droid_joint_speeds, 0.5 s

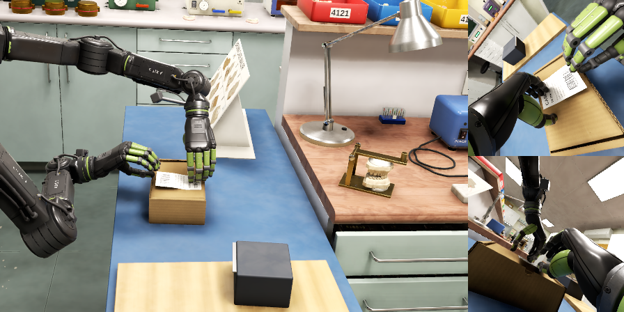R joints 33 8 -87 95 -70 -100 89, 464 10 105, 89 -21 -41, 39 -10 91, 16, tips 15 31 125, 21 62 125, 4 62 125, -12 63 121, -28 64 109. L joints 78 13 -85 52 -70 68 114, 567 16 87, 3 5 -100, 12 99 5, 51, tips 15 -14 125, 21 -80 126, 4 -80 125, -12 -81 122, -27 -83 109. Torso joints 440. Base. Camera 240 -1293 778, 29 86 -43, 96 -28 8

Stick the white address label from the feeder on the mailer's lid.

[-0.12, 0.13, 0.09, 0.30, -0.13, 0.03, -0.18, 0.83, 0.000, 0.000, 0.000, 0.000, 0.000, 0.000, 0.000, 0.000, 0.000, 0.000, 0.000, 0.000, 0.000, 0.000, 0.000, 0.06, 0.10, 0.00, 0.21, -0.01, 0.00, 0.13, 0.42, 0.000, 0.000, 0.000, 0.000, 0.000, 0.000, 0.001, -0.002, -0.001, 0.000, 0.000, 0.000, 0.000, 0.000, 0.000, 0.000, 0.000, 0.000, 0.000]
